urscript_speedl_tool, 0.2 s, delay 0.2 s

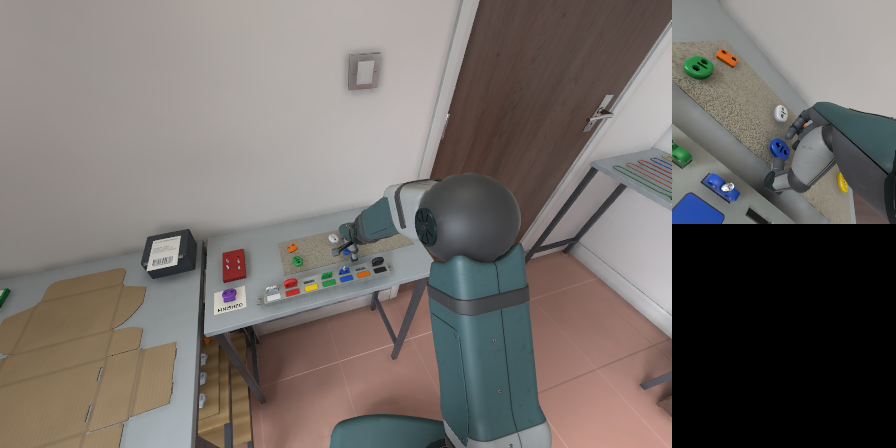R 40 663 566, 6 100 1, -32 1 95, 21, tips 17 22 106, 17 72 107, 7 43 74. Base. Head 7 44. Camera 683, 0 69 72, 100 0 0

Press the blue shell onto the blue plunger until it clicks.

speedl(in_tool([-0.010, 0.013, 0.010, 0.02, 0.01, 0.03]), a=5)
rq_move(198)
set_thumb([0.000, 0.000, 0.000])
set_index([0.000, 0.000, 0.000])
set_middle([0.000, 0.000, 0.000])
set_base([0.000, 0.000, 0.00])
set_head([0.00, 0.00])
